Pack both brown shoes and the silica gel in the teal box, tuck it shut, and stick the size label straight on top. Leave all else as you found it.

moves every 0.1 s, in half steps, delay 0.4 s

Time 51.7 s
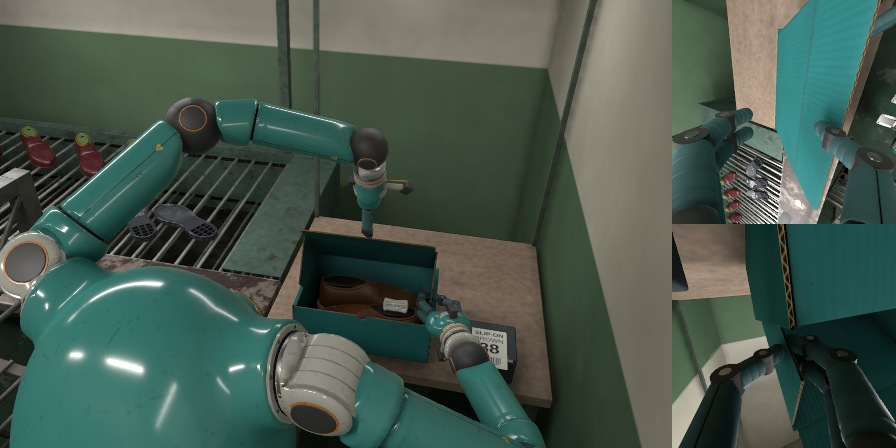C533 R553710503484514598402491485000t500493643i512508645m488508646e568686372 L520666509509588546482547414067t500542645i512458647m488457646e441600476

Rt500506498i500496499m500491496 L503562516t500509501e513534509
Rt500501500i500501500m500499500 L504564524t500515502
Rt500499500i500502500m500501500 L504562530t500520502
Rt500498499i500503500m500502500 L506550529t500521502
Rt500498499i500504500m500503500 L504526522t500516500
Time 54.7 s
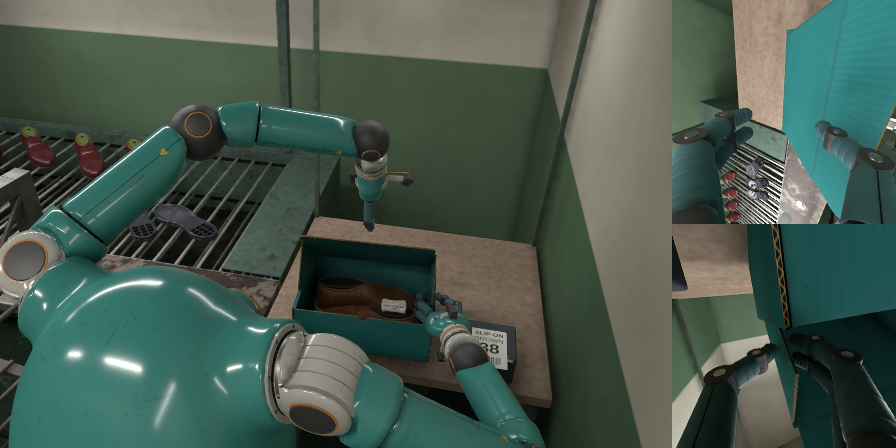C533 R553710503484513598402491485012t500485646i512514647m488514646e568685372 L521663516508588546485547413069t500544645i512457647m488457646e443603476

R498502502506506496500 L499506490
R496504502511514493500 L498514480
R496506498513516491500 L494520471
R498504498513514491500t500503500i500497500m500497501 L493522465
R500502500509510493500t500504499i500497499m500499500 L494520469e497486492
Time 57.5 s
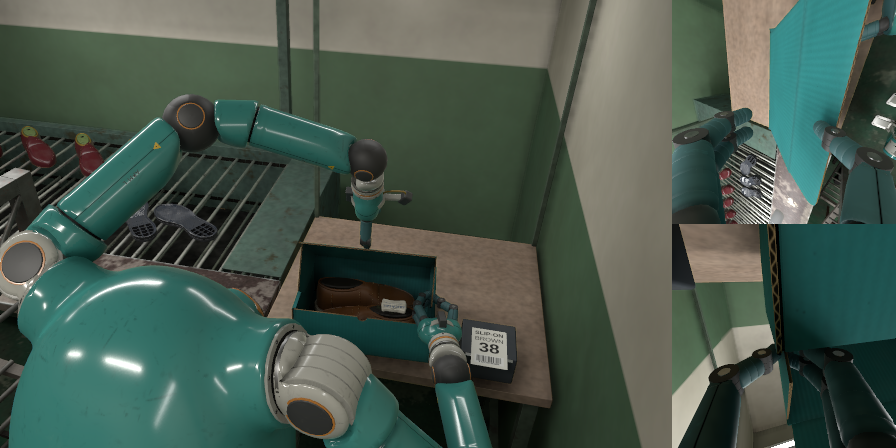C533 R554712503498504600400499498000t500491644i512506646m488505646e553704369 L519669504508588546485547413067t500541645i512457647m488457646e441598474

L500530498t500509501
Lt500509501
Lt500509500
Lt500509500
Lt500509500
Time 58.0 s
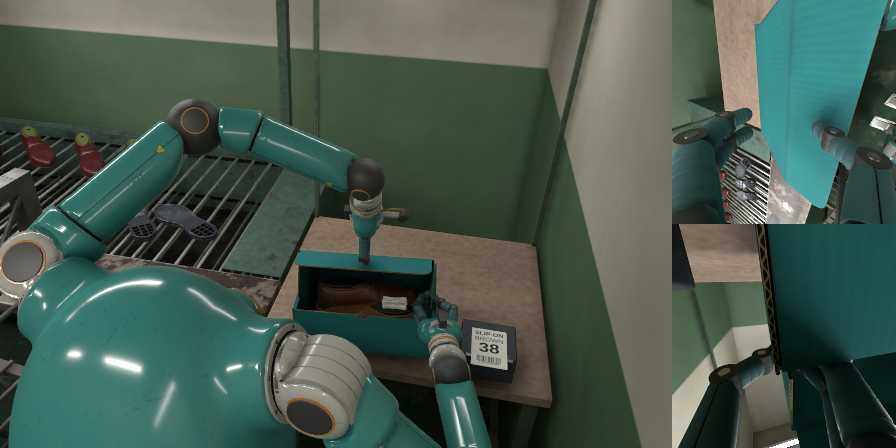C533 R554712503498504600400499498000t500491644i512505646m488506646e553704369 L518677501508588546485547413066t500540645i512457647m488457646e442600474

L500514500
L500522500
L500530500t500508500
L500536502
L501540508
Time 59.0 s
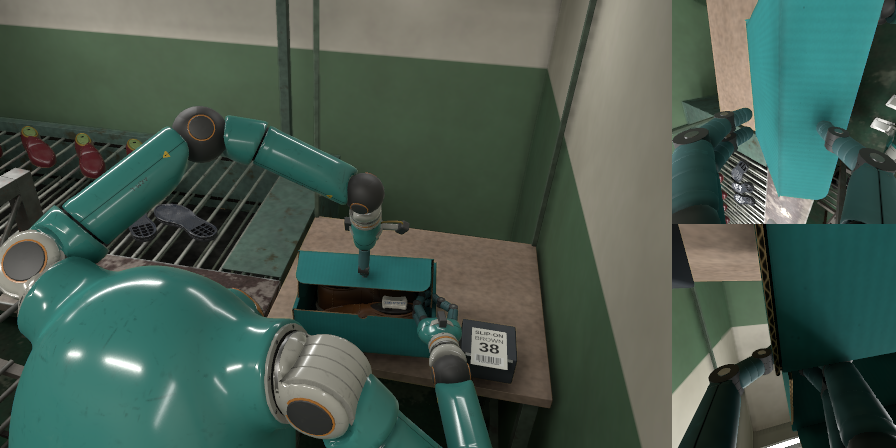C533 R554711503498503600400499498000t500491644i512505646m488506646e553704369 L518685502508589546485546413072t500546645i512457647m488457646e444604476

L502520530t500499500
L502518528t500498500
L500514522t500497500
hold
Lt500498501
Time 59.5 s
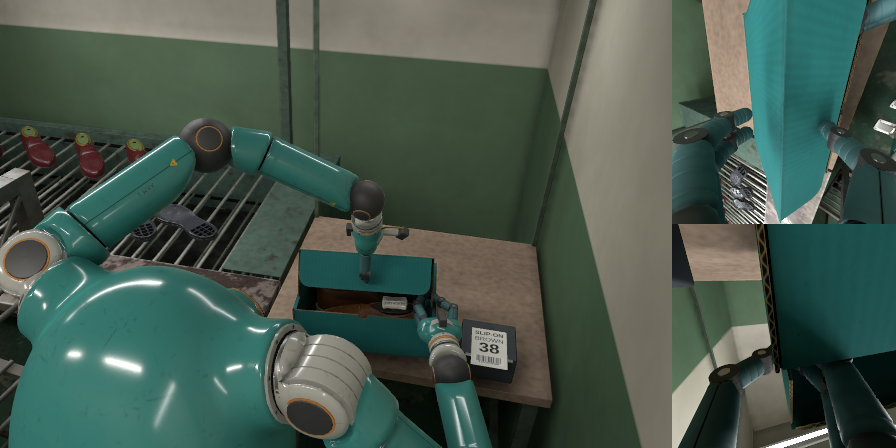C533 R554711503498503600400499498000t500491644i512505646m488506646e553704369 L520692509508589545485546412074t500549646i512457647m488457646e445611478

hold
Lt500499501
hold
hold
R500502498
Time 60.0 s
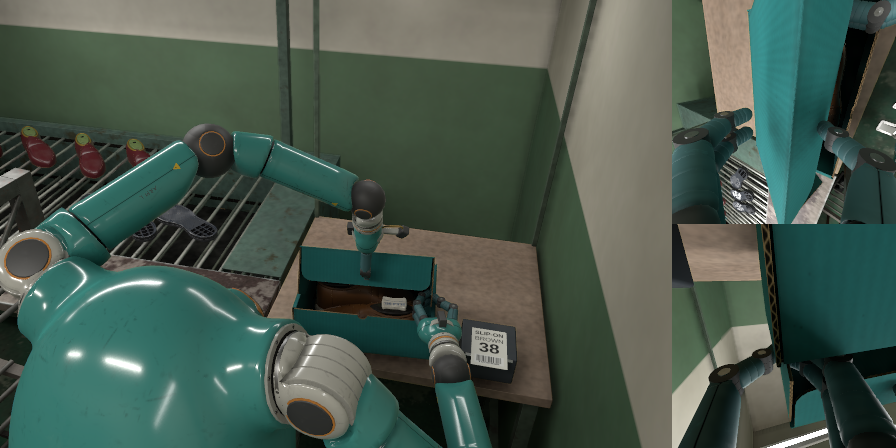C533 R554711503498503600400499498000t500491644i512505646m488506646e553704369 L520693511508589545485546412071t500545645i512457647m488457646e446613479

R500506498t500513494i500490495m500489495
R500506500t500504498i500496498m500496498 Lt500501500
R500506500t500499500i500501500m500501500
R500502500t500498500i500502500m500502500
R500498498t500497500i500503500m500503500
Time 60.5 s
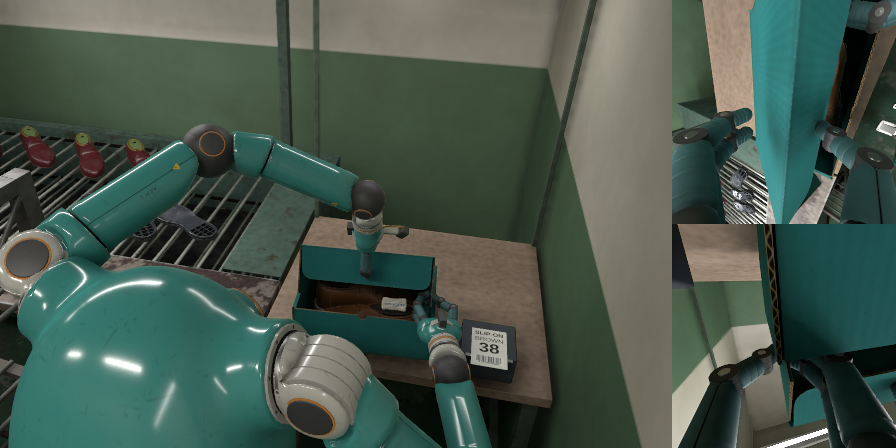C533 R554711503498503600400499498000t500491644i512505646m488506646e553704369 L520693511508589545485546412069t500543646i512457647m488457646e446613479

R499496488t500497500i500503500m500503500 Le504496494
R496498474t500497500m500503500
R495500459t500495500i500508500m500508500
R494498447t500497500i500506500m500506500
R493498439500500502500t500494500i500509500m500508500
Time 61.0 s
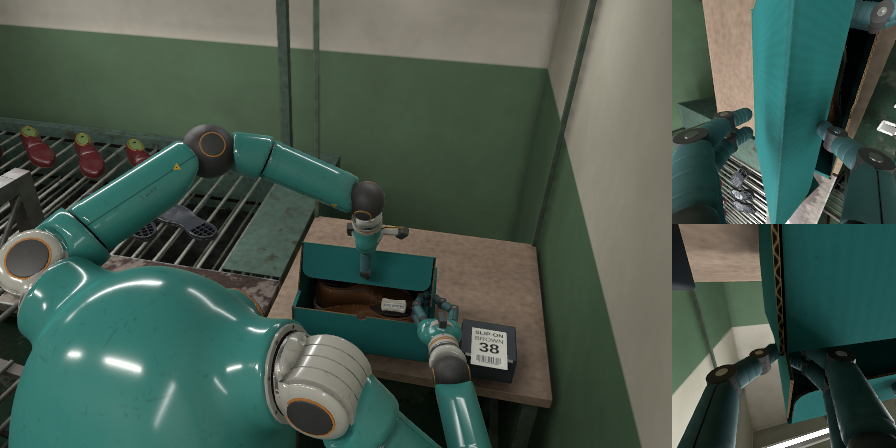C533 R554711502498503600400499498003t500488645i512508646m488508646e553704369 L520693512508589546485546413070t500545646i512457647m488457646e446613479

R495498437500500506500t500496501 Lt500499500
R505500442501502514500t500495501i500505501m500505501
R516504449502506526500
R527506458501510540500i500502500
R535506463502514550500m500502500
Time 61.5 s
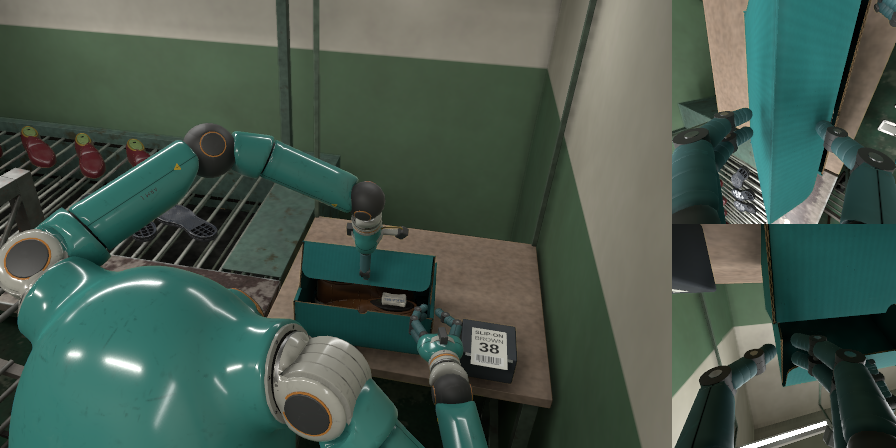C533 R552711489498504600400498498018t500482645i512517646m488517646e551702357 L520693512508588546485547413070t500545646i512457647m488457646e446612478

R539508465504514556500t500499500
R541510465502514556500
R541510467502514556500
R539512467502516556500 L500502502t500498500
R537516469502516556500e494490479 L500510498
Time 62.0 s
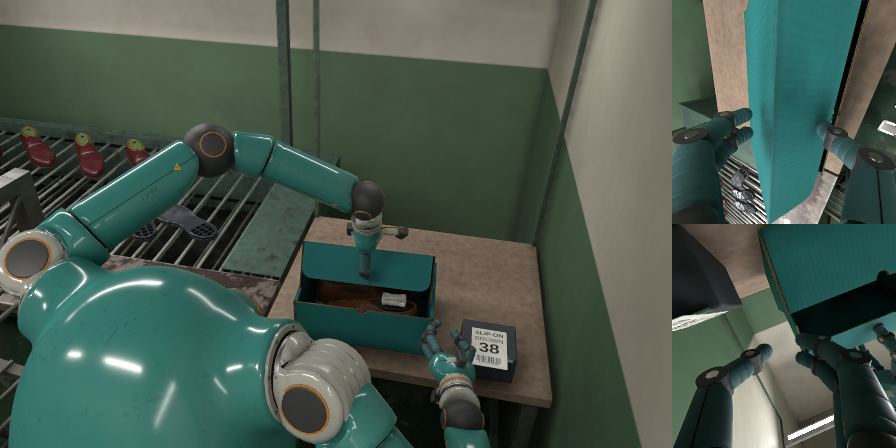C533 R559712476505503600407464505026t500478646i512521646m488521647e550698344 L520693512508588546485547413070t500545646i512457647m488457646e446612478

R534522471502514556500i500501500e499486482 L500520494
R532528474502514556500e507484490 L503526490
R530534476502516556500e511482493 L503528490
R528538478502516556500e512480495 L501528490
R524540478502514554500e516480501 L501530490
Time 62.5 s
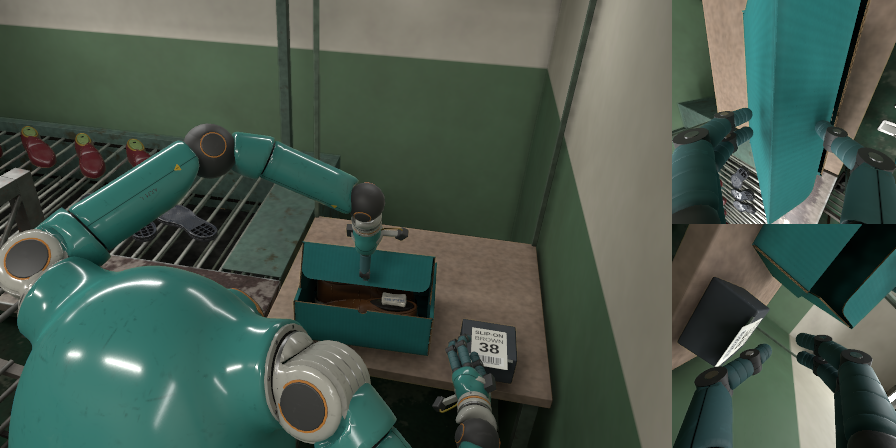C533 R570716467514507599441421514027t500478646i512521646m488522647e550693338 L520695511508588546485547413070t500544645i512457647m488457646e446613478

R521532484501512544500 L501526492
R515528487499510534500 L499526492t500501500
R508512495501504518500
L500504500
R500500500500500500500
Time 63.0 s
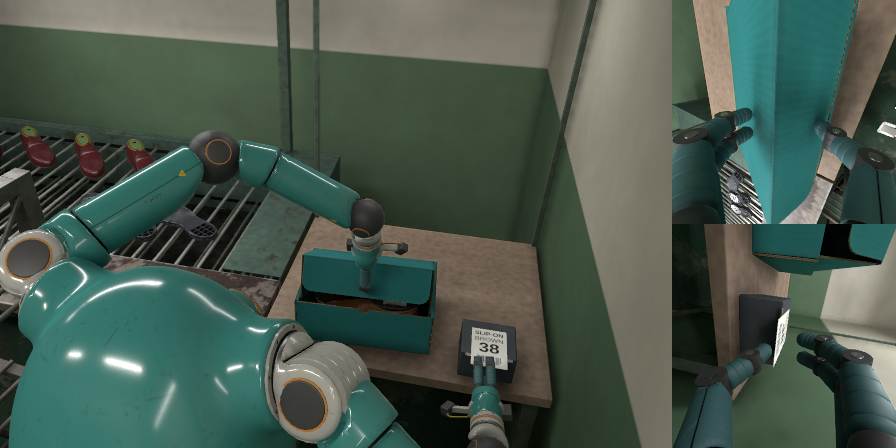C533 R578726460521515597491402517027t500478646i512522646m488522647e553687336 L520702508508588546485547413069t500543645i512457647m488457646e448615478

hold
Lt500499500m500501500
L500504502504500500500t500496500i500503500m500503500
L500506502508500499500t500494500i500505500m500505500
L500508502508500499500t500494500
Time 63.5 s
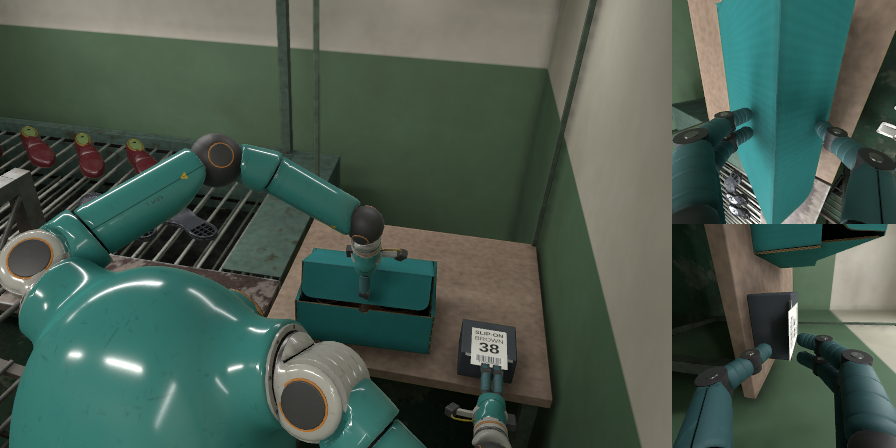C533 R579729459521517596504401517027t500478646i512522646m488522647e555685337 L520704508508588546485547413070t500544645i512457647m488457646e449617478

L502506502510500499500t500494500i500505500m500505500
L502508502512500499500t500494500m500505500
L500508502512500497500i500505500m500505500
L500510502514500497500t500494499i500505499
L502508504516500497500i500505499m500505499
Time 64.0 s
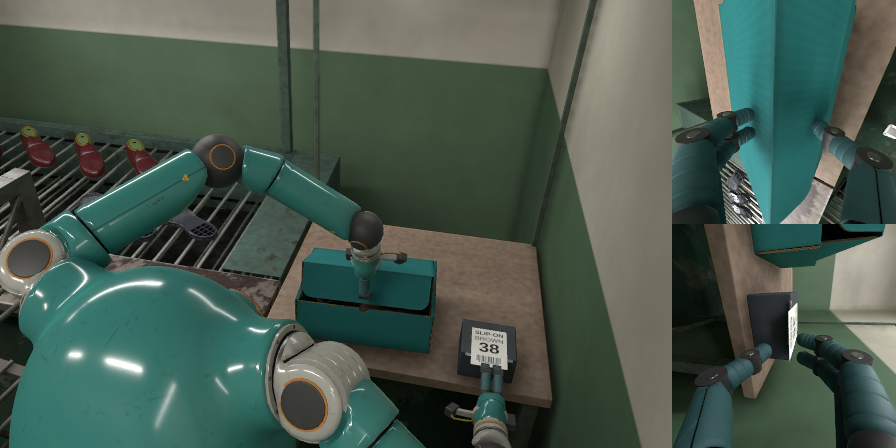C533 R579729459521517596503401517027t500478646i512522646m488522647e555685337 L520705508509586550485551415064t500541645i512460647m488460646e450617477

Lt500494499i500505499
Lm500505500
hold
hold
L500510498506500498500t500495500
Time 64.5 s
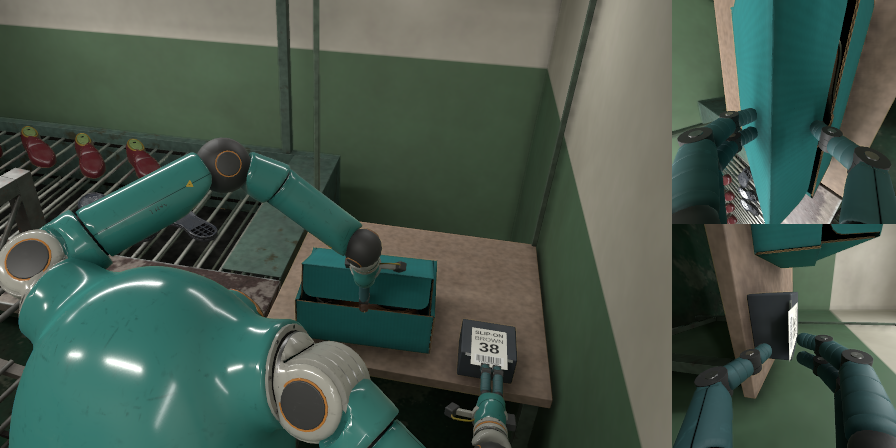C533 R579729459521517596503401517027t500478646i512522646m488522647e555685337 L520707508510579561487562422057t500538645i512463646m488463646e453616472

L500518496512500499500m500503500
L498524494514500499500t500494500i500504500m500504500
L498524494512500499500
L498518494500500500500
L498508494486500501500t500496500i500504500
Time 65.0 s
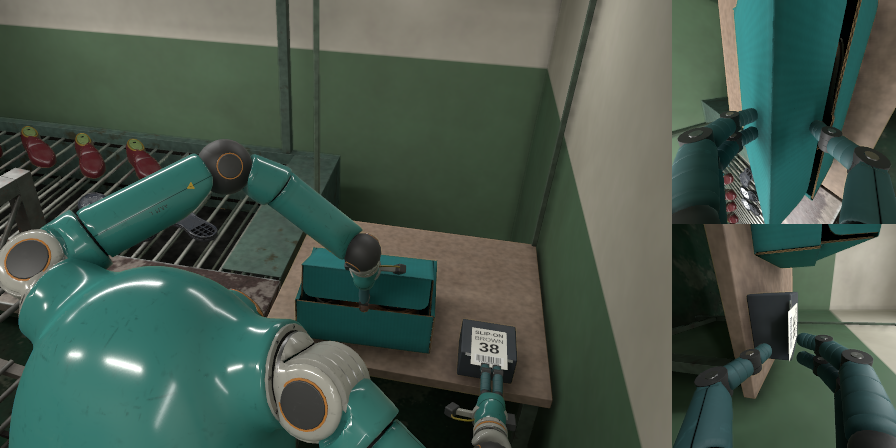C533 R579729459521517596503401517027t500478646i512522646m488522647e555685337 L520708508511577563487564424056t500537645i512464646m488464647e453617471

L498500494474500504500t500499500i500501500m500502500
L498496494467500505500t500501500i500499500m500499500
L498494494465500505500t500503500i500498500m500498500
L499496492467500505500t500501500i500501500m500501500
L499498492471500506500t500502500i500500499m500501500
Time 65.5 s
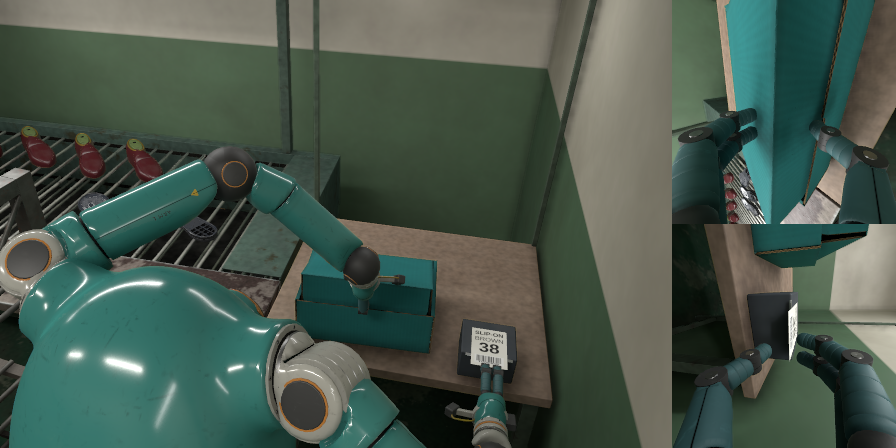C533 R579729459521517596503401517027t500478646i512522646m488522647e555685337 L519712506511577563487563424057t500537646i512463647m488463647e455619469

L499506492476500504500t500505500i500497500m500497500
L499518492486500501500t500506500i500496500m500496500
L499532490i500496500
L499538492i500497500e511518493
L498538494m500499500
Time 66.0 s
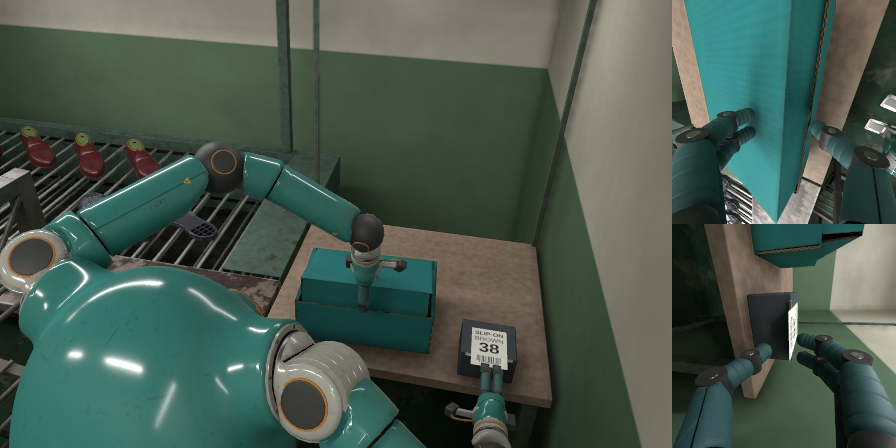C533 R579729459521517596503402517027t500478646i512522646m488522647e555685337 L519711504506593538484538409062t500538646i512460646m488460647e449621479

L500534496i500499500m500500499
R500502500 L500534498i500501500
L500524500
L500516500m500501500
L500508500
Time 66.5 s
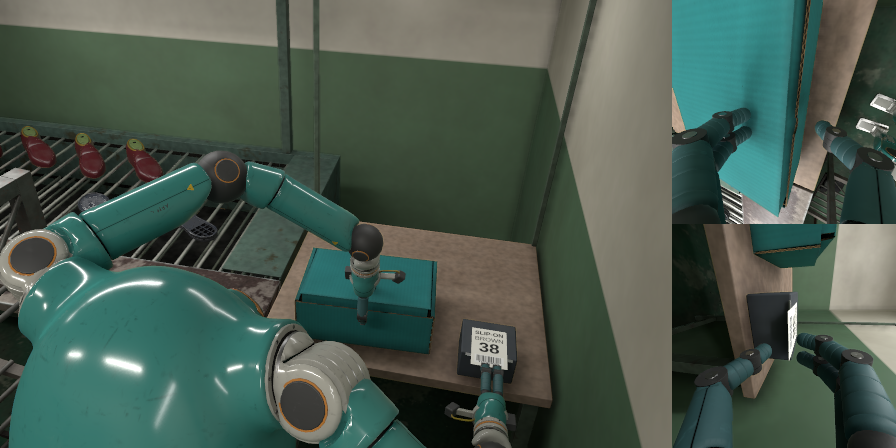C533 R579729459521517596503401517027t500478646i512522646m488522647e555685337 L519720501506594534484535407072t500544646i512455647m488455647e450627480

hold
Li500502501m500501501
hold
Lm500502501
Re515484507 Li500503500
Re531464514
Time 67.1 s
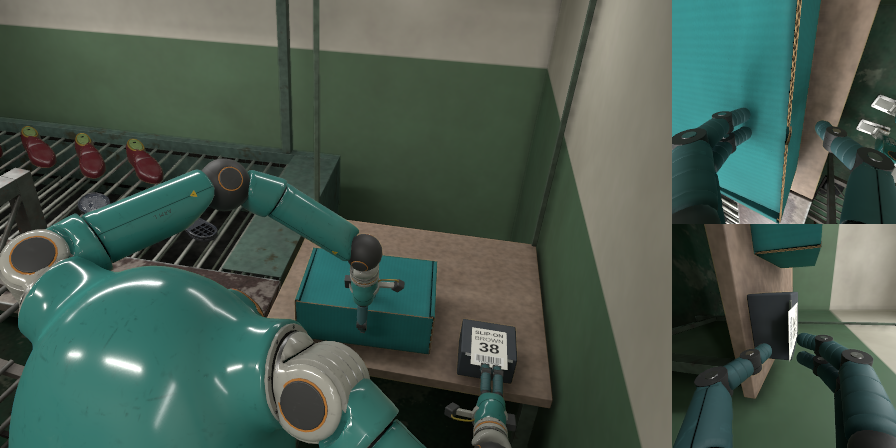C533 R579729459521517596503401517027t500478646i512522646m488522647e555685337 L519724501506594534485535408071t500544646i512455647m488456646e451630479

R502500500e538456523
R504498500e536456525 Lm500502500
Re534458527 Lm500502500
R502498500e532458529
R502500498e522468522
R502498500500502498500e509486509
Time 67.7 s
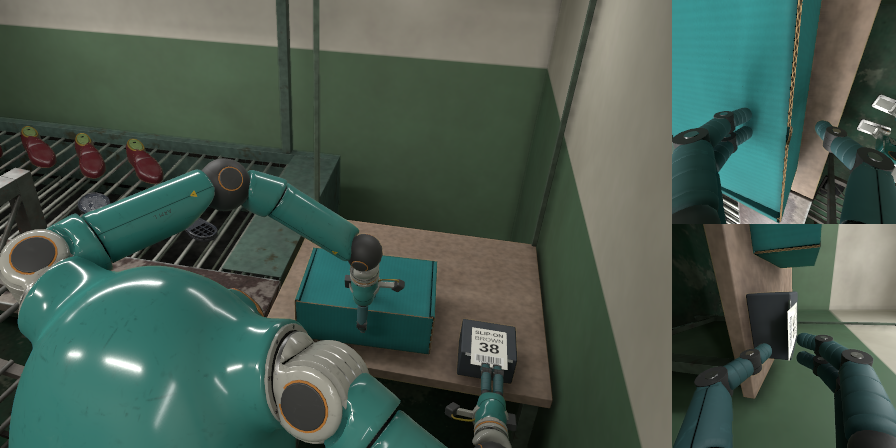C533 R579729459521517596504401517027t500478646i512522646m488522647e561678340 L519723501506594535485535408070t500544646i512457647m488456647e451630479

hold
hold
Li500502500
Ri500499500m500499500 Lt500499500i500503500m500503500
R501502508 L498494500t500497500
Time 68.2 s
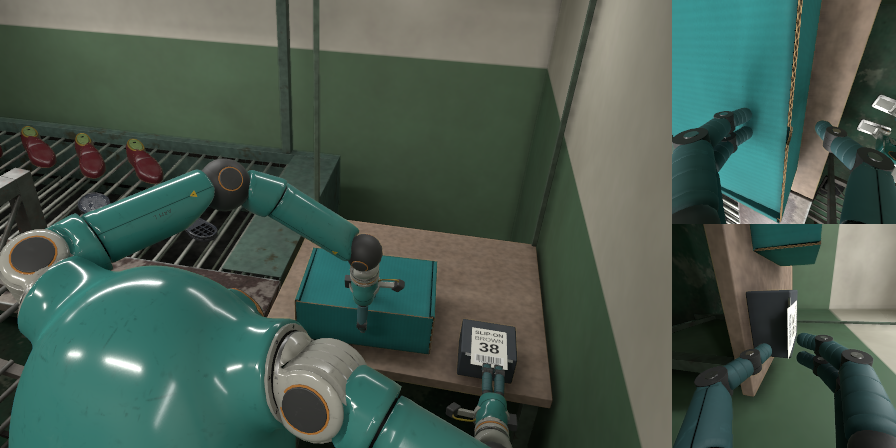C533 R579729459522517596503402517027t500478646i512522646m488522647e567670346 L519723501506594535485535408070t500544646i512457647m488456647e451630479

R503502518t500502500m500498500 L498482500t500494500i500505500m500505500
R504500526502498500500t500503499i500499500m500498499 L500464502498498500500t500489499i500508500m500508500
R503502532t500501500m500499500 L500452504496496498500t500488498i500509499m500509499
R504502530t500501500m500499500 L499454514494488494500t500499500i500501500m500501500
R504502526t500505499i500497499m500496499 L496464526491476487500t500502501i500501500m500501500
R504502522t500505500i500496500m500495500 L495474540485464481500
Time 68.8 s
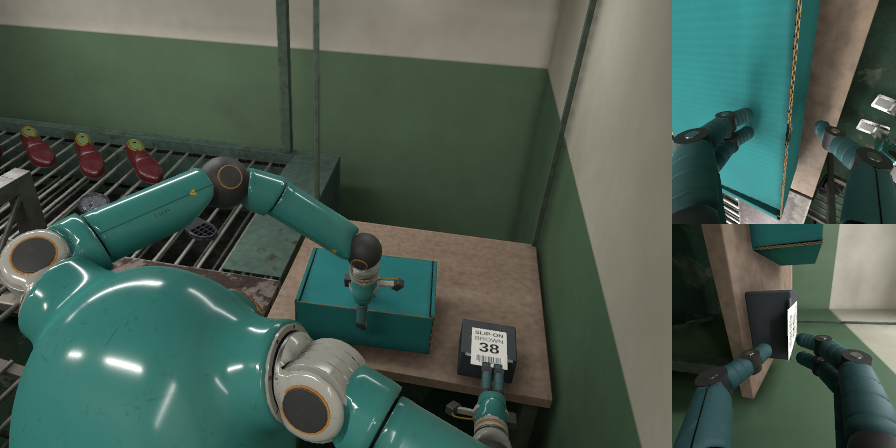C533 R580729461522517596503401517026t500478646i512521646m488521647e567671347 L518722501506594534484535407065t500541646i512459647m488459647e450628480

R504500520 L492482548482456479500t500499500i500501500m500502500
R503500512t500503501i500497501m500496501 L492486550480452476500i500501500
Rt500504500i500496500m500496500 L492486550480452474500t500499500m500501500
Rt500505500i500496500m500495500 L492486552482452475500t500499500
Rt500505500i500495500m500495500 L492486552482452475500t500495499i500504499m500504499
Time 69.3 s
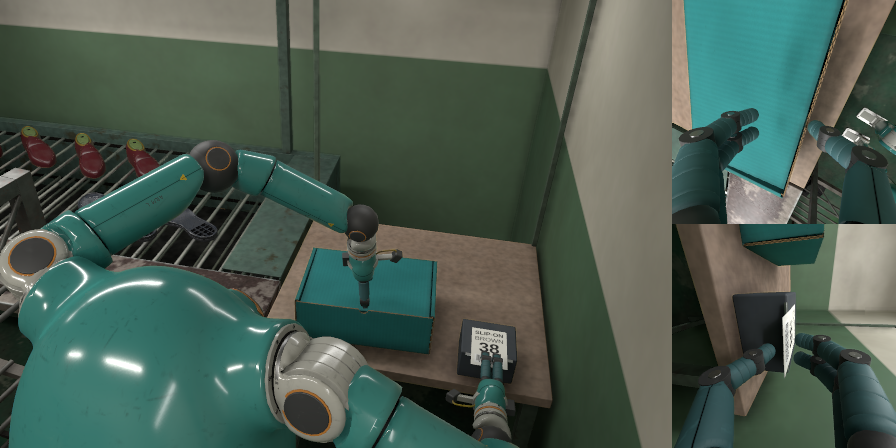C533 R581729469521516596503401516018t500483645i512519646m488517646e567676351 L518711507509595528504528404054t500536646i512464646m488464646e445623484

Rt500505500i500495500m500495500 L492488550482452475500t500495500i500505500m500505500e468502524
Rt500505500i500495500m500495500 L492488550482452475500t500495500e470500522
Rt500505500i500495500m500495500 L492486550480452474500t500496501i500504501m500504501e468504522
Ri500495500m500496500 L492486550480452474500t500496500i500504500m500504500
Ri500495500m500499499 L492484550482452475500t500496500i500505500m500505500
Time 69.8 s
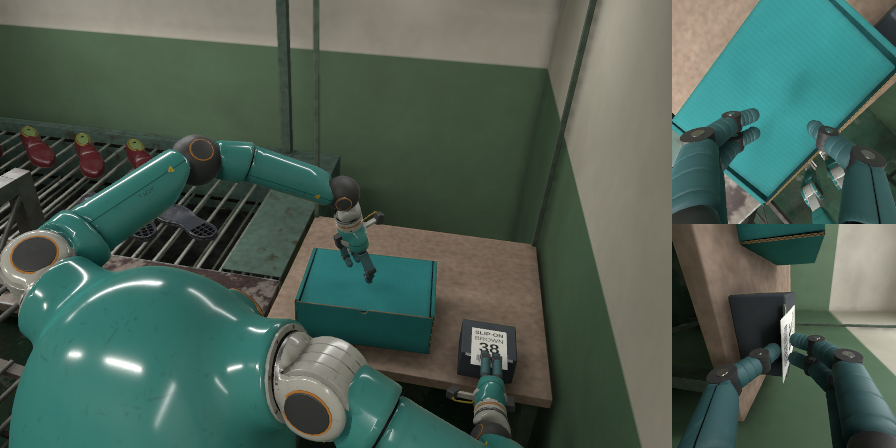C533 R581729471521516596503401516007t500488645i512514646m488511647e567677352 L516707520521596518551504414051t500534645i512466646m488466646e435624493

Rt500504498i500497499m500495498 L492490548482452475500t500495500i500505500m500505500
Rt500509495i500494497m500492496 L493490544484458479500i500505500m500505500
Rt500514493i500491495m500489495 L493490536487466483500t500499500i500501500m500501500
Rm500489495 L498494520493480489500t500495499i500504499m500504499
Lt500499500i500501500m500501500
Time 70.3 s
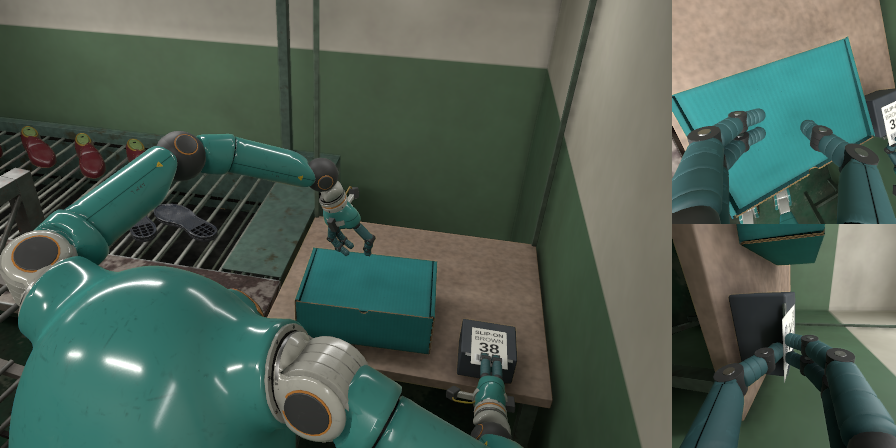C533 R581729470521516596503401516000t500492646i512508647m488508647e567677352 L514703535539591514583472453036t500526645i512473647m488473647e425626499

R500502500i500491496 Lt500496499i500503499m500503499
L500500498500500500500t500502500i500501500m500500501
L500500500
Lt500500501i500500501m500500501
R500494500 Lt500499500
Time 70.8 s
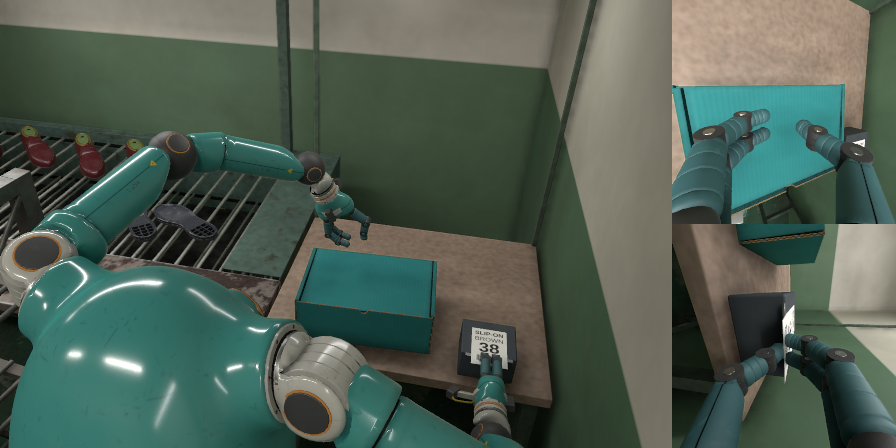C533 R581729471521516596503401516000t500494645i512508646m488507647e567677352 L513701542545588516588459474027t500521645i512477646m488478646e423626501

R500484500 Lt500495499i500503500m500504499
R500474500 Lt500496500i500505500m500506500
R500466500 Lt500496501i500505500
R500452498 Lt500497501i500505500m500505500
R500436500e518438497 Lt500496500i500505500m500506500
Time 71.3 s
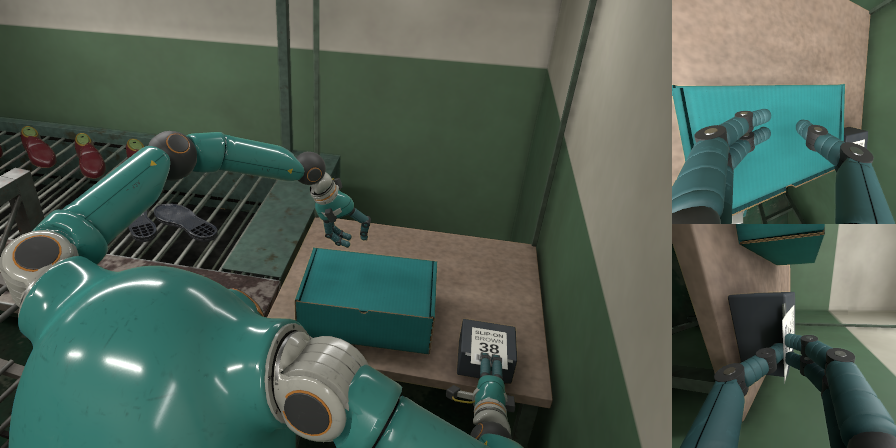C533 R581728471521516596503401516000t500494645i512508646m488507647e567676352 L513701542545588516588459474027t500522645i512478647m488478647e423626501

R496426504 Lt500495500i500505500m500506500
R491424507 Lt500494500i500505500m500505500
R479436518 Lt500495500i500505500m500506500
R461456531500500500500 Lt500495500i500505500m500506500
R442478546498500500500 Lt500495500i500505500m500506500
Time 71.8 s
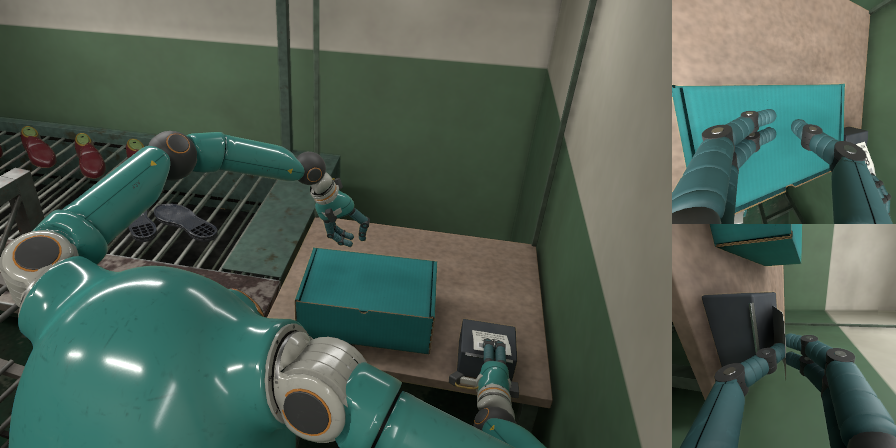C533 R581717470521517596503401516000t500495645i512508646m488507647e570666351 L513701541545588516588459474015t500516646i512484647m488485647e423626501

R427492559498498500500e512528553 Lt500495500i500505500
R421500564498498502500 Lt500499499i500501499m500502499
R419502566496498502500 Lt500495498i500504498m500505498
R417506562 Lt500491496i500507497m500508497
R415504564496498500500e496554580 L500500500t500487494i500510496m500511495
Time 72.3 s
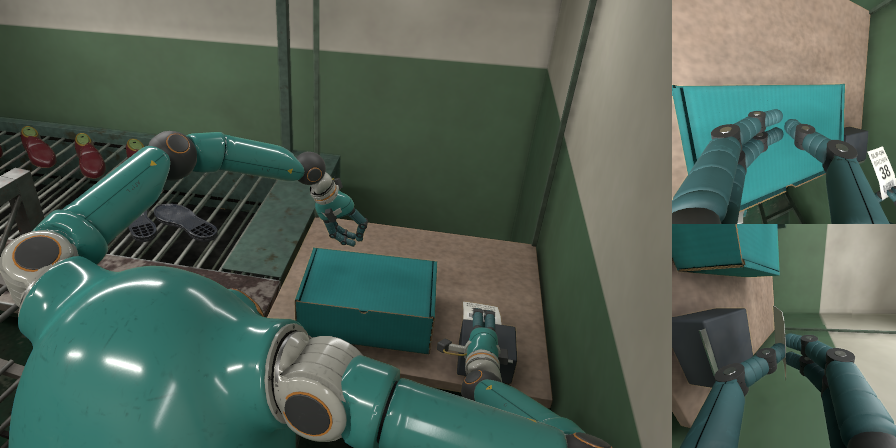C533 R570702478521518596503402517000t500495645i512508646m488507647e575658359 L513701542545588516588459474000t500508646i512492647m488494647e423626501

R419504564496498500500e491548586 Lt500492496i500506498m500507497
R419502564496498502500 Lt500499500i500500501m500502500
R419504564496498502500
R419502564496498502500e469546592 Lm500502499
R421502560e465538590 Lm500502499
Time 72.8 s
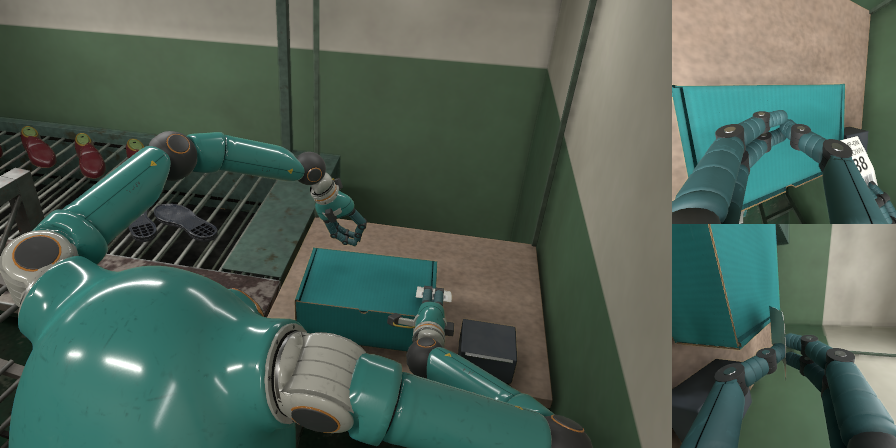C533 R549703494519521596504402520000t500495645i512508646m488507647e575671375 L513701541545588516588459474000t500504644i512496645m488497646e423626501

R427502557496498500500 Lm500501499
R447502542
R466500527
R483500513 Lm500502499
hold
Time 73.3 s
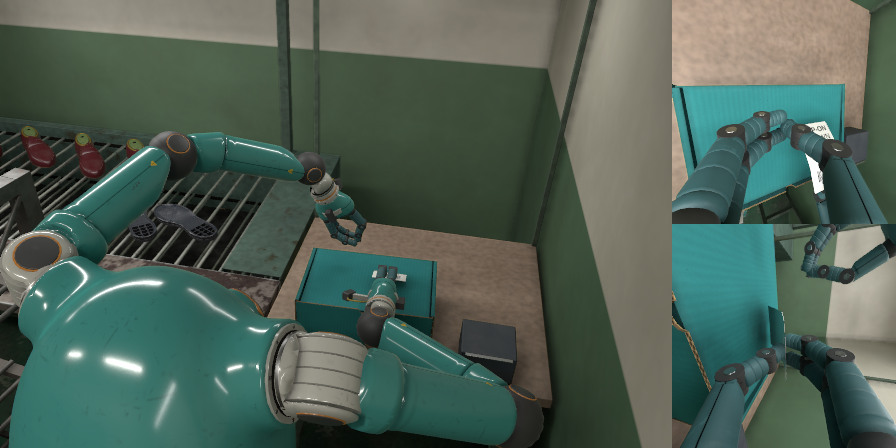C533 R527704512517524596505403524000t500495645i512508646m488507647e567684399 L513701542545588516588459474000t500505645i512495646m488496647e423626501

hold
Ri500490496
hold
hold
hold
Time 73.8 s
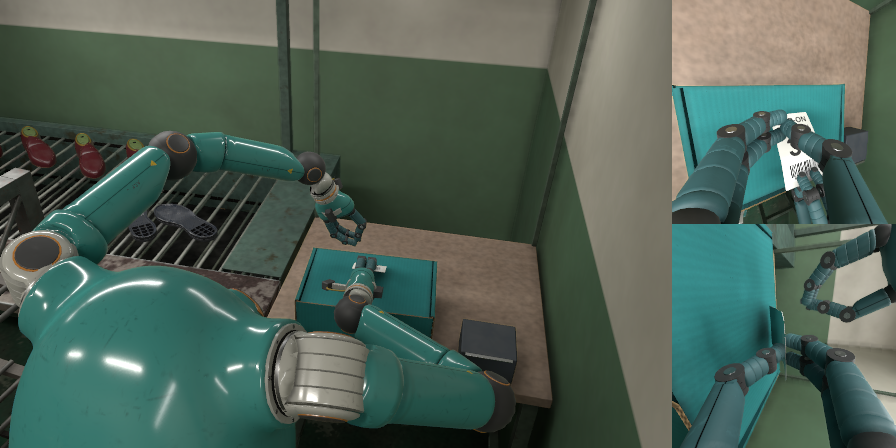C533 R518704518517526595504403525000t500495645i512508646m488507647e562688409 L513701542545588516588459474000t500505645i512495646m488496647e423626501

R500498500
hold
hold
hold
hold
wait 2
